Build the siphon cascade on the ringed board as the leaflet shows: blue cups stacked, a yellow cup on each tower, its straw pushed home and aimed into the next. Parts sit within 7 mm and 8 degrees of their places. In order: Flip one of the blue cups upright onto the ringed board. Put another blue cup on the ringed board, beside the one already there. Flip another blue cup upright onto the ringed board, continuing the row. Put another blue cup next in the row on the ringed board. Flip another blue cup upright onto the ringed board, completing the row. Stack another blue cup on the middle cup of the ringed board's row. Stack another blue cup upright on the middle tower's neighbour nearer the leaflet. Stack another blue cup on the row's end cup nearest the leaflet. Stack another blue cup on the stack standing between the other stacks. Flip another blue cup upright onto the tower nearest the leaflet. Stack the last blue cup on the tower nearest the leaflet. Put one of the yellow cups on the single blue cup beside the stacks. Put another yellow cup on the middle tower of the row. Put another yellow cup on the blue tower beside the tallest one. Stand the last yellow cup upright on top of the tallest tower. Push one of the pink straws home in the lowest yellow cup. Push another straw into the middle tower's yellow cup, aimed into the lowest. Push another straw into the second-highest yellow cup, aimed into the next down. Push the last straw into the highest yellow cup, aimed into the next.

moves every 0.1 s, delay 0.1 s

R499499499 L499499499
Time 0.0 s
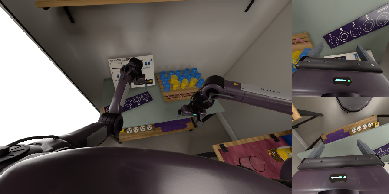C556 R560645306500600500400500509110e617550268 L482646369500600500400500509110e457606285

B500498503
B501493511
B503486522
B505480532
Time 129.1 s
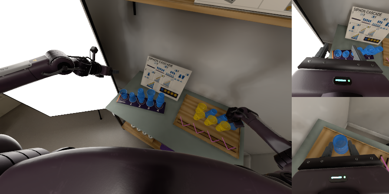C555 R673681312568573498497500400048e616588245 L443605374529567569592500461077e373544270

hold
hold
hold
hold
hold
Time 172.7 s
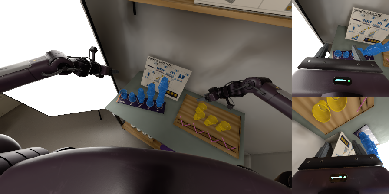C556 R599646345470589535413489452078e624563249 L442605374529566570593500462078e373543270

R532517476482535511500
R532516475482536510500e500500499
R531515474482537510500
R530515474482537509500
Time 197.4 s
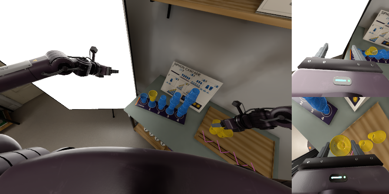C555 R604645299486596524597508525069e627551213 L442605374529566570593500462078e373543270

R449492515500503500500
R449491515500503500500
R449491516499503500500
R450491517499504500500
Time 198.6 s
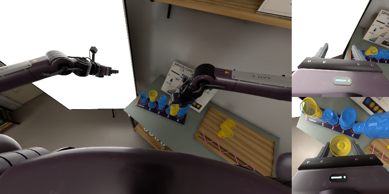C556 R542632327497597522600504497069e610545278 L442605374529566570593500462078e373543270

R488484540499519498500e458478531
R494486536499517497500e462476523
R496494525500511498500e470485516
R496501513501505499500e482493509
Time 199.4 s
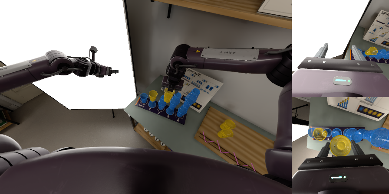C556 R536627347507598520595499468069e589535294 L443605374529566570593500462078e373543269

hold
hold
hold
R503500498
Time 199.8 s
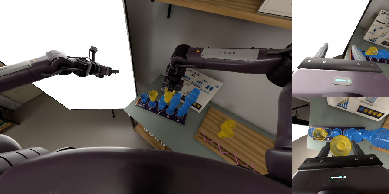C556 R536627347507598520595499468069e589535294 L442605374529566570593500462078e373543269

hold
hold
hold
hold
R499501502503500499500
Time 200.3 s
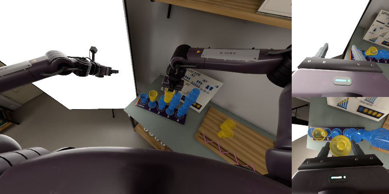C556 R537628347507598520595499468069e589535293 L442605374529566570593500462078e373543269

R498504507507500498500
R497508512512500497500
R495511516515501495500
R493510515515501495500
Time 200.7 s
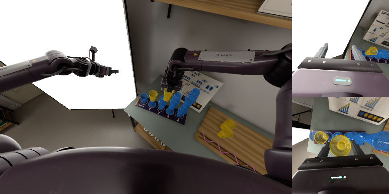C556 R536630350510595530595500468069e587536295 L442605374529566570593500462078e373543269

R491506512512500497500
R495507505507500498500
R499508500
R501506499
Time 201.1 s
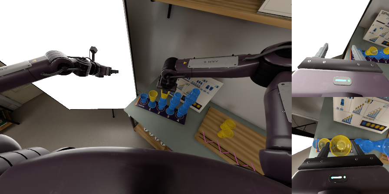C556 R532634356516588545595500467069e582539297 L442605374529566570593500462078e373543269

R501504499
R501503499
R501501498500500500509
hold
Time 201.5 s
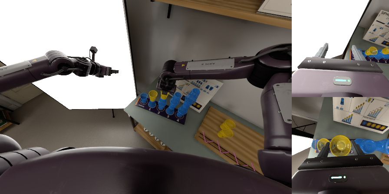C556 R532636356516587546594500467069e581540298 L443605374529566570592500462078e373543269

hold
R501499499
hold
hold
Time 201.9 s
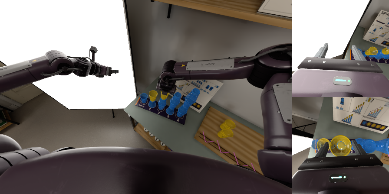C556 R532636356516587546594500467078e581540298 L442605374529566570593500462078e373543269

hold
hold
R501497499 L506500498499499500500
R501494499 L514501499498497501500
R502488499 L526502501498497501500
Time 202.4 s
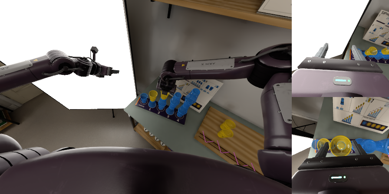C556 R532635356516587546594500467078e582540298 L444605374528567569593500463078e374543270

R504482499501498501500 L537503502498498501500
R514475501504493501500e520484488 L544504503498498501500
R525472503507487501500 L548504504
R532472503508485501500 L550504504499499500500e536492539
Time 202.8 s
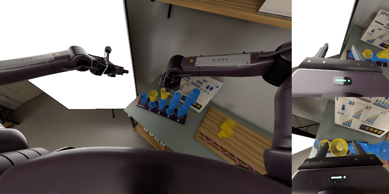C556 R536627356512586550597501475078e587535295 L460607375525569568594500466078e382540283

R536474503508486500500 L550504503499498500500
R537476504508487500500 L549503504
R539478505507489500500 L548505504499499500500
R540479506506491500500 L547505504499499500500
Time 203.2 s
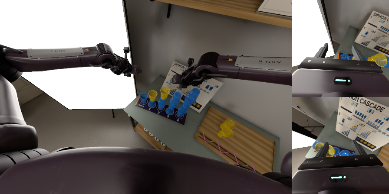C556 R551616359500579561600504496078e606531279 L481609378523570568595499468078e397537299

R539480506506491500500e527504461 L547505504499499501500e548501525
R536481505506492500500e522508464 L543504504499498501500e547501521
R532483503506493499500e518515469 L538503502498498500500e541503515
R524488502505494499500 L527502500498498500500
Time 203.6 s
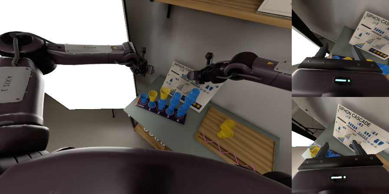C556 R568608362492573568600503508078e619534260 L501612380521572567596500471078e416538309

R514491501503496499500 L515500499499498500500
R505494500502498499500 L504500499499498500500
hold
hold
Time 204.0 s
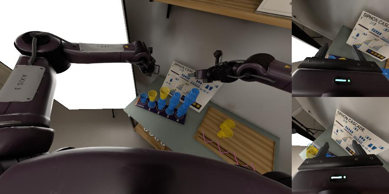C556 R574605362489570570599502514078e623538253 L507613381518573566596499474078e425539312

hold
hold
hold
R498499499
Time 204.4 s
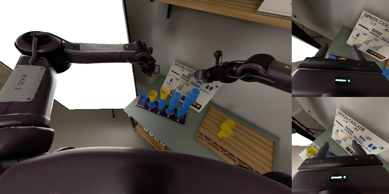C556 R574605362489570570599502514078e623538252 L508613380519573565596499474078e426539312

hold
hold
hold
hold
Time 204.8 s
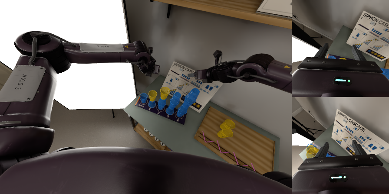C556 R574605362489570570599502514078e623538253 L508613380519573565596499474078e426539312

hold
B500500498
B500499489
B499497477
L500499498 B499496466
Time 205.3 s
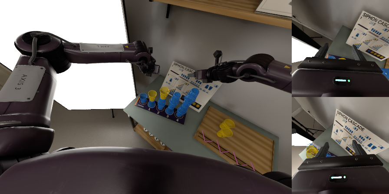C556 R574605362489570570599502514078e624538252 L508613380519573565596499473078e427539312

B498494456
B498493446
B498492438
B497492432
